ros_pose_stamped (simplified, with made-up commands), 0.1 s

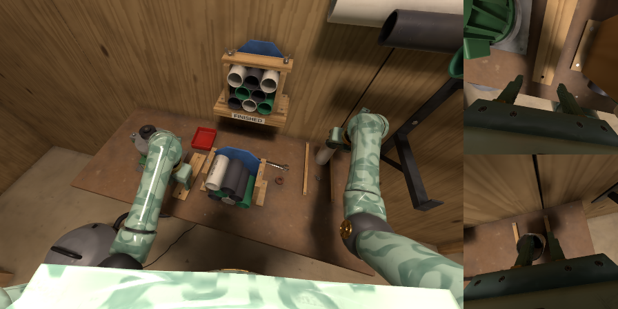R 587 -369 104, 44 -12 -89, -23 -97 1, 28. L 407 209 79, 3 10 -99, -26 -96 -10, 69. Base. Head 3 54. Camera 115 4 663, 59 3 -81, 5 -100 0
right_pose: {position: {x: 0.5868, y: -0.3692, z: 0.1036}, orientation: {x: 0.966, y: -0.113, z: 0.232, w: 0.033}}
right_gripper: {position: 0.0279}
left_pose: {position: {x: 0.4069, y: 0.2086, z: 0.0794}, orientation: {x: -0.990, y: 0.132, z: -0.010, w: 0.050}}
left_gripper: {position: 0.0692}
base: {forward: 0.0000, left: 0.0000, turn_left: 0.000}
head: {pan: 0.054, tilt: 0.942}

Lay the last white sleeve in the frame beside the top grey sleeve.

right_pose: {position: {x: 0.5861, y: -0.3693, z: 0.0964}, orientation: {x: 0.965, y: -0.113, z: 0.233, w: 0.032}}
right_gripper: {position: 0.0000}
left_pose: {position: {x: 0.4067, y: 0.2087, z: 0.0794}, orientation: {x: -0.990, y: 0.132, z: -0.010, w: 0.050}}
base: {forward: 0.0000, left: 0.0001, turn_left: 0.000}
head: {pan: 0.057, tilt: 0.944}
